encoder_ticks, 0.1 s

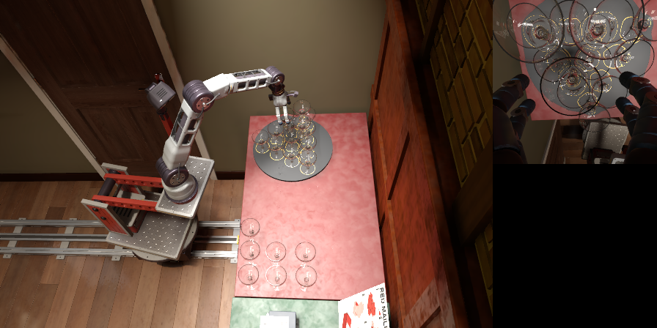R joints -47 28 85 -5 61 128, 753 444 252, 14 3 -99, 19 -98 0, 111, tips 18 -64 147, 18 63 147, -18 64 147, -18 -63 147. Torso joints 312. Base. Camera 1168 -876 1852, -27 50 -82, 95 28 -13
1514,2367,3010,1987,2741,3507,111,18,-64,147,18,63,147,-18,64,147,-18,-63,147,312,0,0,2048

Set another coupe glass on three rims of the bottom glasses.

1541,2318,3063,1985,2740,3512,112,18,-65,147,18,63,147,-18,64,147,-18,-64,147,312,0,0,2048
